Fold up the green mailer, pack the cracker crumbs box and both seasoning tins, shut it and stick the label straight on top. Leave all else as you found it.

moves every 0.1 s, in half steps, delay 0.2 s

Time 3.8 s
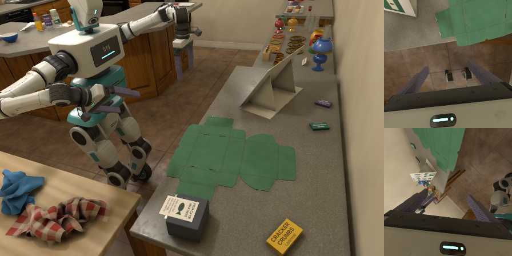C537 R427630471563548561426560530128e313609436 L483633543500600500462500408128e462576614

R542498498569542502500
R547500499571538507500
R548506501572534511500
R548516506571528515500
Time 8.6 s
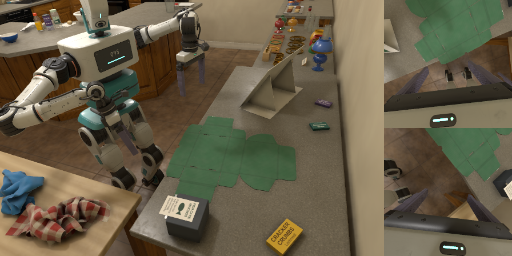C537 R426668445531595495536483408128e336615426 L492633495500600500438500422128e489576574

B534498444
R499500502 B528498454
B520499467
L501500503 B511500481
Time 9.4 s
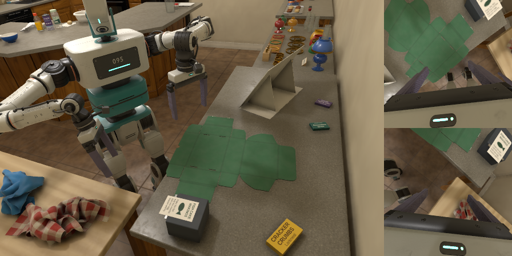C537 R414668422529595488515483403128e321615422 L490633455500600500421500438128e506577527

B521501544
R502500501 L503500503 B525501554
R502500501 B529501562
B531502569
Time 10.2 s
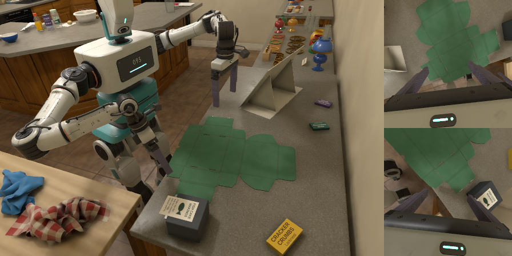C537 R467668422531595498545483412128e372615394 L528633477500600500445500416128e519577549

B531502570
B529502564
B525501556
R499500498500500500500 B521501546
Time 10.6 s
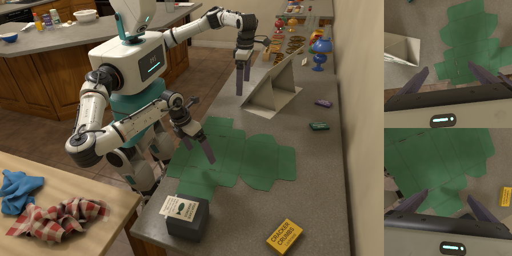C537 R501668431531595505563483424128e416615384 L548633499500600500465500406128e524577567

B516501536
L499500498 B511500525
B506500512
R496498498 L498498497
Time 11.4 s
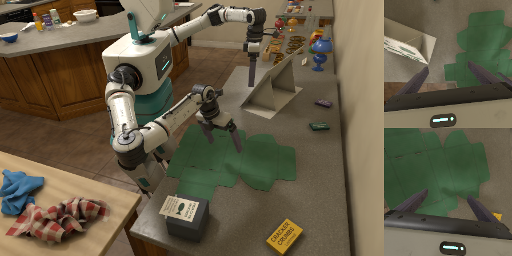C537 R522668441530595509573483434128e449615382 L559633515500600500479500402128e525577581

R538504481498498511500 L461528471488500496500
R570506465495494521500 L427552443477498491460
R586508456492492524500 L412564431473498489460
R589508457492492524497 L409566429472500490460e502524525
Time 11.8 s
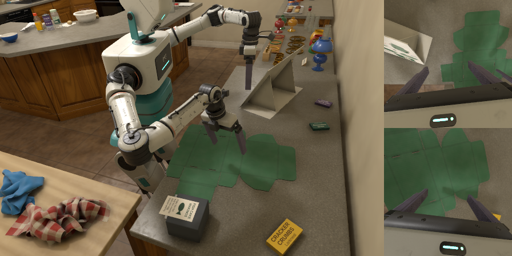C537 R528668438524597508575487435128e453615383 L553637510502600494479494402118e525578583

R585508457493494522500 L410564431472500490469
R581508460493494522500 L415560435472498490466
R566506465492496517500 L414562433473498492500
R546506476493496512500 L410564431470500491474
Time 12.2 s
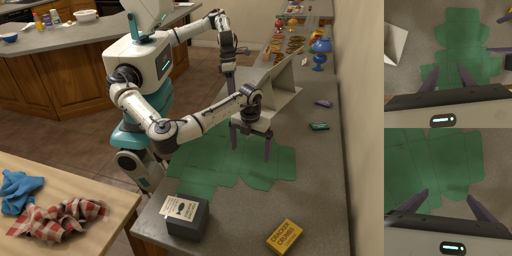C537 R546670429505600505580499440125e473615394 L534651495511596474479476405047e526583588

R524502486 L407564430470500491500
R508500494497500499500 L408562432472500490488
L425550442476500492500
L449534460482500495500
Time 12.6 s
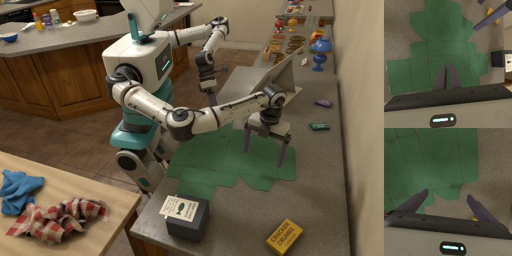C537 R555671425497600502582504442125e485613405 L514665480518587454477459412000e529591581

L477518480
L494506494497500499500
L500500500
hold
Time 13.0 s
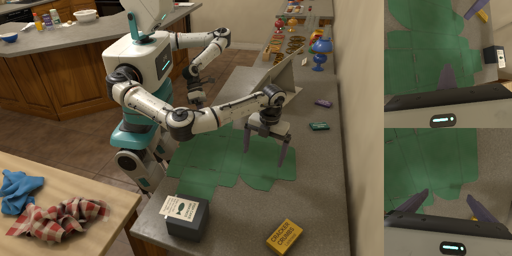C537 R555671425497600502581503442125e485613404 L505672473521581445475450417000e530602571

L502502499
R501508502 L502526499e501510494
R502518503 L503556498e499534496
R503524505 L506572498e497552495
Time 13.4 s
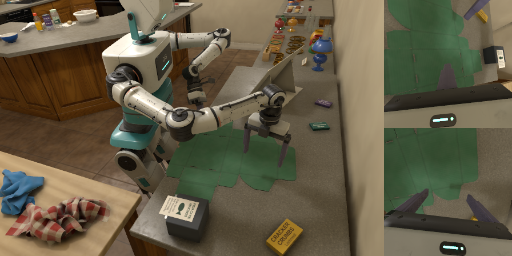C537 R555671425497600502581503442125e485613404 L505673473521581445476450417000e530602572

R502524506 L504576499e495554496
R502524506 L502564499e494544494
R502524506 L500548500e494536499
R503522505 L501534502e496526501
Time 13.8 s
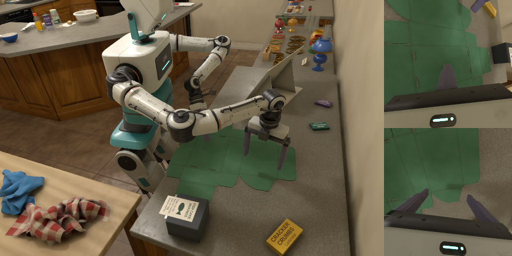C537 R555676426497600502581503442125e485615405 L505688472521581445475450417000e530611571

R502522503 L501526502e497516499
R501524504 L502516503e498508501
R502524506 L503512508500498500500
R503524505 L506510515
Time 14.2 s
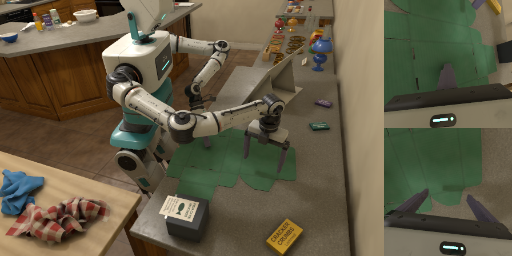C537 R556682427497600502581503442125e485617406 L505694472521580444475449417000e529617571

R503524505 L507510524
R502524506 L507510524
R502524506 L506512520
R502530503 L505516514
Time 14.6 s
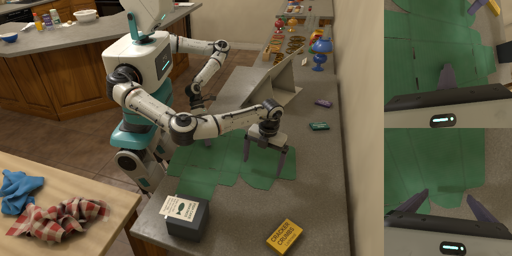C537 R556687428497600502581503442125e486620407 L506694475522580444476448418000e529618574

R500538500 L504520509
R500530500e498506501
hold
hold
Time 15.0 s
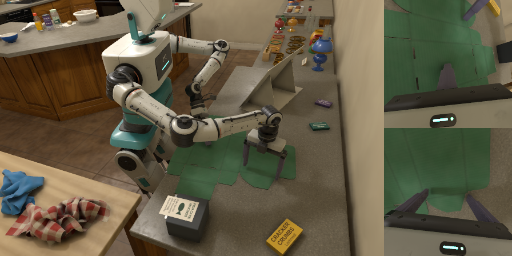C537 R556694429497600502581503442125e486622408 L506694476522579443475448418000e529618575

R496508493 L503524508
R489516488500502500500 L503528508
R486514493 L504528507
R487506502 L506528506
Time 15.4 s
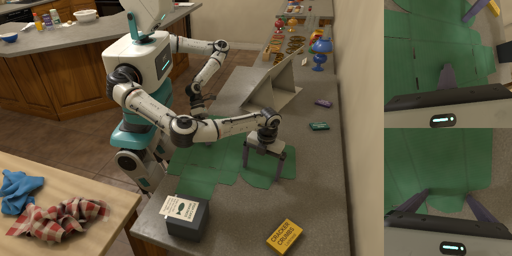C537 R556695428497600502581503442125e485622408 L506694476522579443475448418000e529619575

R490502507 L508528504
R487502509 L511528502
R487494509
R490486509
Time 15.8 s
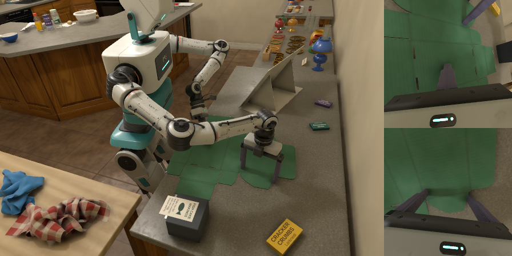C537 R554696428499600501581501441126e483623406 L506694476521579443475448418000e529618576

R490474509502498503500
R485464510502496503500
R479454512502494503500
R472450512502494503500
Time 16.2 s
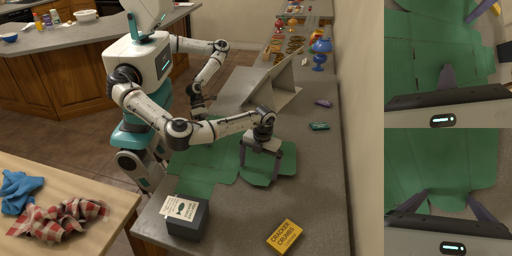C537 R553691428500600500581500441127e482622404 L506694476521580443475448418000e529618576

R466450514502492503500
R460454515502488506500 L509528503
R455462516502488506500
R464468507502488503500
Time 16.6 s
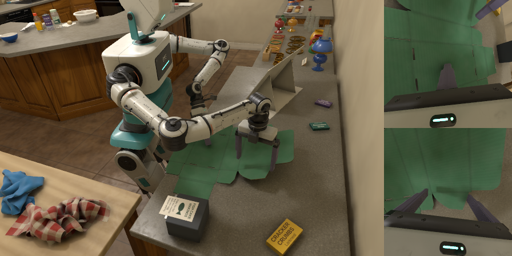C537 R549679428502600499583497444127e479618400 L506694476521580443475448418000e529618576

R491470497 L506528506
R519484489502500503500e512480507 L504528507
R553530486503510505500e536498531 L503528508
R580580482503516505500
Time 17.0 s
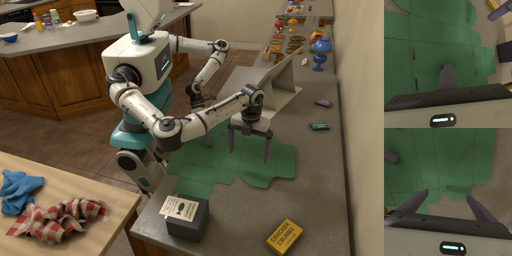C537 R543672430501600500586499450125e476616396 L506694476521579443475448418000e529618576

R568602486502514506500
R530600494
R496576501499502498500
R477540506
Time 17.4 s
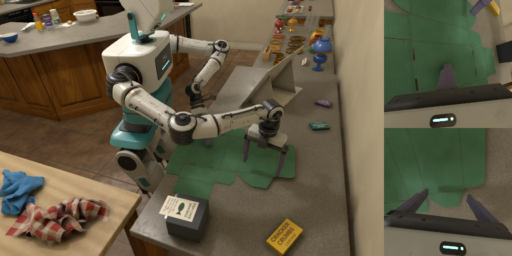C537 R556688427496600502581505442125e485618406 L506694476522579443475448419000e529619576

R476504507
R482480505499498498500
R482462502499496498500
R475448505500494500500
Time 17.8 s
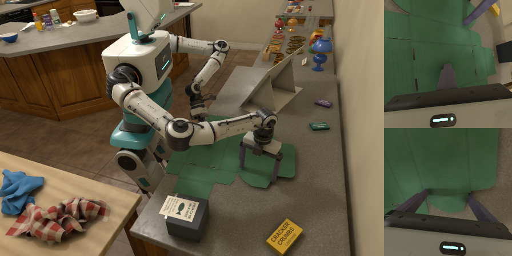C537 R552694428498600501581502442126e482623405 L506694476522579443475448419000e529619576

R465442509501490502500e482472473
R455444511499488503500
R444448514501484504488
R437454514502480506500
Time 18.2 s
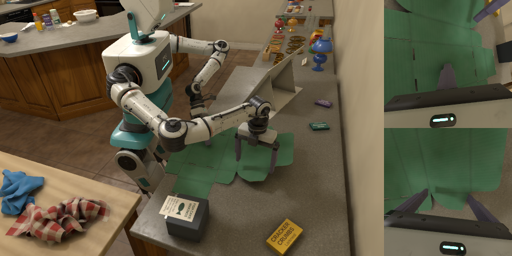C537 R548681428502600499584498445127e478619399 L506694476522579443475448418000e529619576

R439464513503478508460
R446476510504478509467
R463482503503480508460
R473488499501482504470
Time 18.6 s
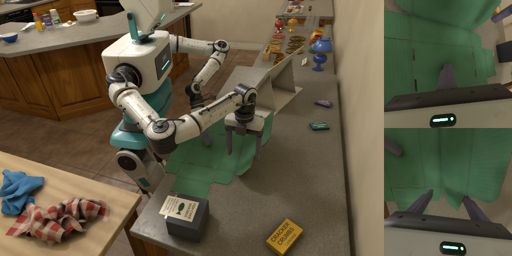C537 R536671429502600499590497457086e472614393 L506694476522579443475448418000e529619576

R483494500501484502461
R495498496501488502500
R507502496501492502478
R517504493
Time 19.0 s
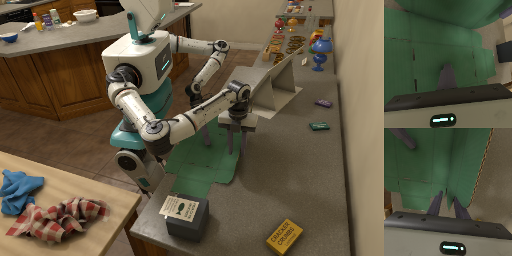C537 R531668429501600500595499469026e468613390 L506694476522579443475448418000e529619576

R517504493501500502487
R511502495
R513500494
hold
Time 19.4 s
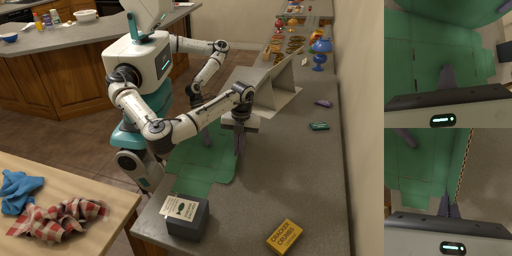C537 R533669429498600501596502471002e469613391 L506694476522579443475448418000e529619576

hold
L504528507
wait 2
R499490496496504491500
R487478499496506491500
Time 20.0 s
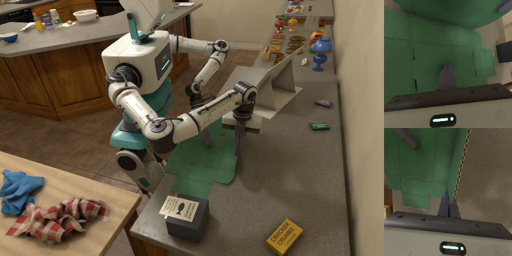C537 R533669429496600501596504471002e471613392 L506694476522579443475448418000e529619576

R483464500
R479454502499502498500
R470446506
R456446510e480462485
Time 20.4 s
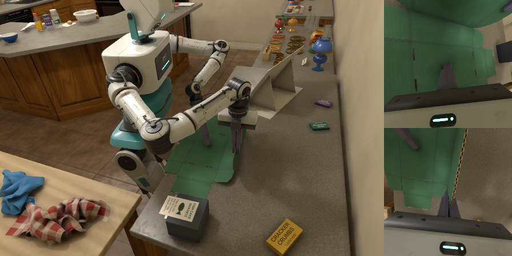C537 R530664430500600500595500469002e468612390 L506694476522579443475448418000e529619576

R442454515499500498500e469460480 Le500500490
R433466519499500498500e465474480
R428482522498500497500
R425496524498500497500
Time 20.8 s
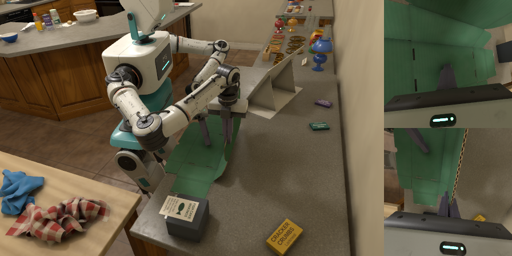C537 R521654432502600499595498469002e463606387 L506694476521579443475448418000e529618575

R426512523499500498500
R432526522500500500500
R442536518501498502500
R455542511501498502500
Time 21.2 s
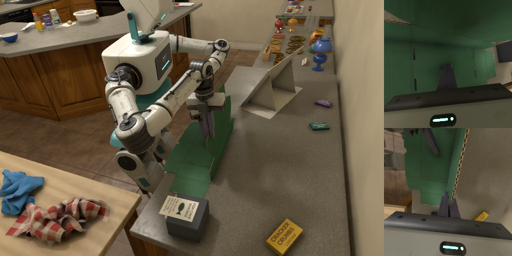C537 R506652437511599496594489468002e454604383 L506694476521579443475448419000e529618575

R475534505
R499516496
R533492485504502509500
R563474475506502515500
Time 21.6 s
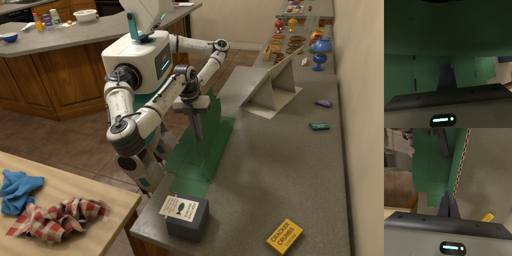C537 R496657441513599496594487469002e449606381 L506694476522579442475448419000e529618575

R584476467506500520500
R593486466506500520500e562482523
R596504467507500524500e567472532 Le499508496
R594514468508500526540e574472542 Le499508496
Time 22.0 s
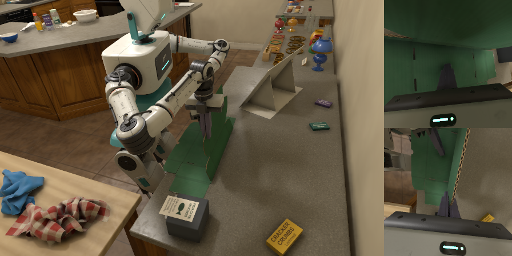C537 R509651436499600501595501469002e460604385 L506694476522579443475448419000e529618575

R566514480505500518540e554484533
R530508491499500506540
R511502498496500498540
R506500498498500497540
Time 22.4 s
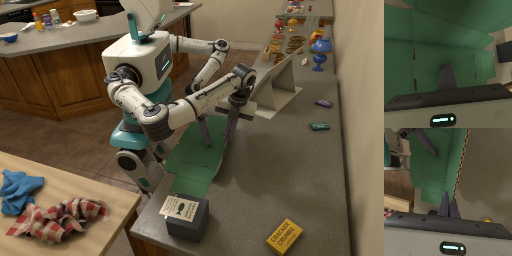C537 R523653431483598507593519469002e470600391 L506694476521579443475448418000e529618575

R506502498499500498531
hold
hold
R502504496
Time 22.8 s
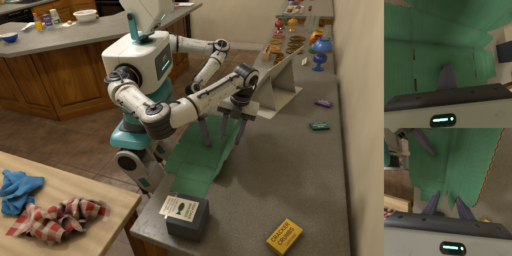C537 R524653431484598506593517469050e471600391 L506694476522579443475448418000e529618575

R490510463
R476518422500502500495
R473526421504516499500
R480532449509536499487
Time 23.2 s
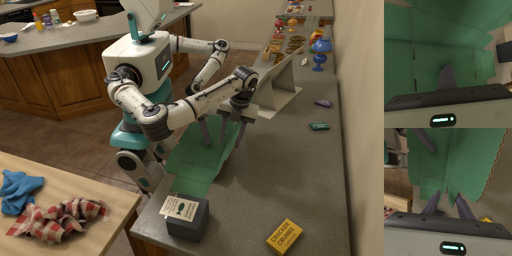C537 R523654425484599505593517469050e469601390 L506694476522579443475448419000e529618575

R488532475511550498500
R491530487512558497492
R493532493514562495500e439504478
R494534494514564495493e437504482
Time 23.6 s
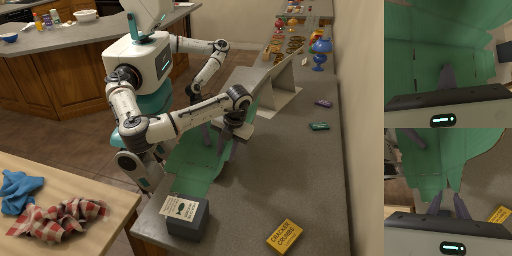C537 R518661415490598518578519440029e453605382 L506694476522579443475448418000e529618575

R495534496514564495500
R493534497515562494492
R493534497515562494500
R494534494514562495494
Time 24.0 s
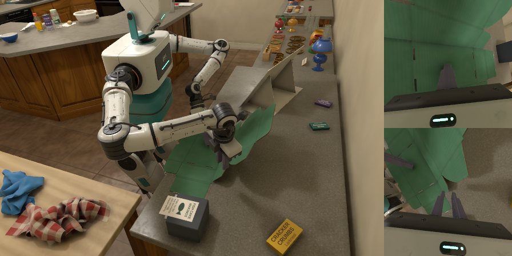C537 R516668415504596529547524415015e443606380 L506694476522579443475448418000e529618575

R495536496514562495500
R495536496514562495493
R493534497514562495500
R493534497514562495500
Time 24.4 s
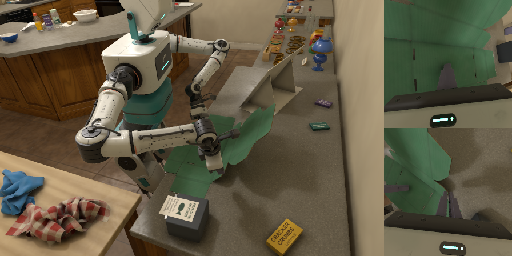C537 R515675414522592532504532405000e428606378 L506694476522579443475448418000e529618575

R496522498509542496500
R499508498506516498500
hold
hold
